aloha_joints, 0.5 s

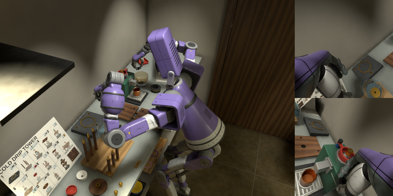R joints 135 84 -95 105 104 -62 -17, 489 -345 229, 0 0 -100, 79 61 0, 14, tips 15 30 124, 24 58 126, 6 60 125, -10 43 56. L joints 108 60 -24 125 85 -115 44, 419 250 384, 0 0 -100, -99 15 0, 43, tips 15 -18 124, 24 -75 126, 6 -76 125, -10 -40 66. Torso joints 367. Base. Camera -230 1179 1313, 30 -71 -64, -92 -39 1
[1.887, 1.041, -0.427, 2.179, 1.482, -2.002, 0.772, 0.44, 0.015, -0.018, 0.124, 0.024, -0.075, 0.126, 0.006, -0.076, 0.125, -0.010, -0.040, 0.066, 2.350, 1.459, -1.658, 1.837, 1.819, -1.090, -0.304, 0.14, 0.015, 0.030, 0.124, 0.024, 0.058, 0.126, 0.006, 0.060, 0.125, -0.010, 0.043, 0.056, 0.367, 0.000, 0.000, 0.000]

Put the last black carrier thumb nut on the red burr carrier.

[1.888, 1.041, -0.427, 2.179, 1.483, -2.002, 0.772, 0.44, 0.015, -0.019, 0.124, 0.024, -0.075, 0.126, 0.006, -0.076, 0.125, -0.010, -0.040, 0.066, 2.324, 1.300, -1.622, 1.611, 1.953, -1.158, -0.540, 0.00, 0.016, 0.047, 0.119, 0.022, 0.048, 0.122, 0.006, 0.053, 0.122, -0.010, 0.042, 0.056, 0.367, 0.000, 0.000, 0.000]
